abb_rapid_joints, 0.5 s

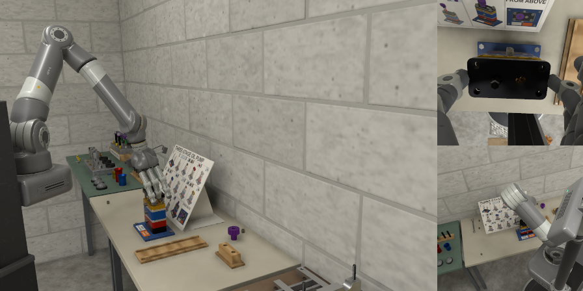R joints -27 35 -59 136 62 34 28, 436 -191 169, 17 -12 -98, -56 -83 0, 107, tips 0 -68 176, 30 95 176, 0 62 178, -30 95 176. Torso joints 868. Base. Camera -706 -1123 645, 86 47 -21, 48 -88 -3
MoveAbsJ [-27.5,35.1,-59.0,136.1,61.6,33.7,28.0], vmax, fine, tool0;
g_MoveTo 107.1;
Set_thumb [0.0,-68.3,175.8];
Set_index [30.3,94.8,176.4];
Set_middle [0.0,62.1,178.0];
Set_ring [-30.3,94.9,176.4];
Set_torso [868.1];
Set_base [0.0,0.0,0.0];

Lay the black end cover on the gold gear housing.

MoveAbsJ [-23.2,37.2,-53.8,136.2,69.3,31.4,22.4], vmax, fine, tool0;
g_MoveTo 91.9;
Set_thumb [0.0,-42.3,175.9];
Set_index [30.3,94.9,175.6];
Set_middle [0.0,21.2,173.1];
Set_ring [-30.3,95.0,175.6];
